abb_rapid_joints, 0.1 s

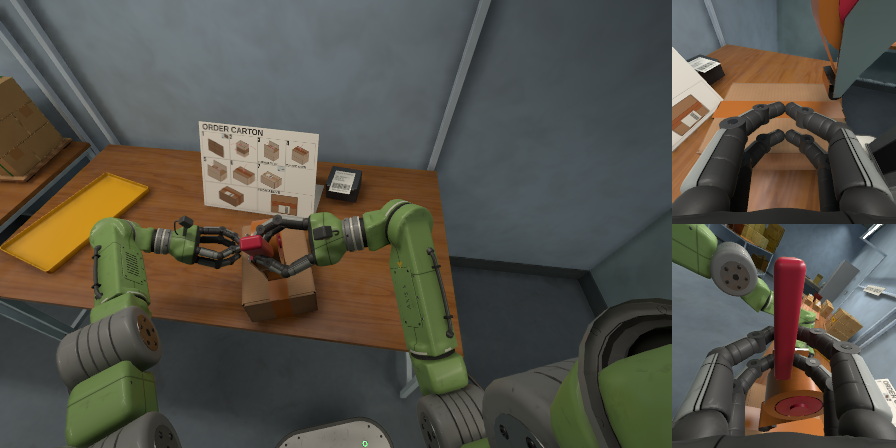R joints -2 -35 72 84 111 -107 35, 422 62 371, 10 98 -18, 86 1 52, 15, tips 19 -14 145, 18 17 147, -18 14 146, -18 -17 146. L joints 21 19 51 14 112 -135 35, 574 162 186, 1 -91 -42, -100 -1 0, 0, tips 18 8 146, 18 -7 147, -18 -6 147, -18 10 147. Torso joints 715. Base. Camera 110 -13 797, 63 -12 -77, -18 -98 0
T_ROB_R: MoveAbsJ [-2.4,-34.9,71.9,84.4,110.7,-107.2,34.7], vmax, fine, tool0;
T_ROB_R: g_MoveTo 15.1;
T_ROB_R: Set_thumb [19.2,-14.4,145.3];
T_ROB_R: Set_index [18.4,16.7,146.6];
T_ROB_R: Set_middle [-18.4,14.4,145.6];
T_ROB_R: Set_ring [-18.4,-16.8,145.7];
T_ROB_L: MoveAbsJ [21.4,19.0,51.4,13.8,112.3,-134.8,35.5], vmax, fine, tool0;
T_ROB_L: g_MoveTo 0.0;
T_ROB_L: Set_thumb [18.3,7.9,146.4];
T_ROB_L: Set_index [18.4,-6.7,146.9];
T_ROB_L: Set_middle [-18.4,-6.0,146.6];
T_ROB_L: Set_ring [-18.4,9.5,146.7];
Set_torso [714.8];
Set_base [0.0,0.0,0.0];

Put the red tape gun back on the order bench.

T_ROB_R: MoveAbsJ [1.7,-30.4,72.8,79.2,112.8,-116.7,33.6], vmax, fine, tool0;
T_ROB_R: g_MoveTo 0.0;
T_ROB_R: Set_thumb [18.8,11.4,131.1];
T_ROB_R: Set_index [18.4,-22.0,123.7];
T_ROB_R: Set_middle [-19.4,-23.5,121.3];
T_ROB_R: Set_ring [-19.4,23.0,122.0];
T_ROB_L: MoveAbsJ [21.3,19.8,50.0,13.4,111.3,-133.9,33.9], vmax, fine, tool0;
T_ROB_L: Set_thumb [18.3,5.0,146.3];
T_ROB_L: Set_index [18.4,-4.7,146.7];
T_ROB_L: Set_middle [-18.4,-4.3,146.5];
T_ROB_L: Set_ring [-18.4,5.9,146.6];
Set_torso [721.6];
Set_base [0.1,0.0,0.0];
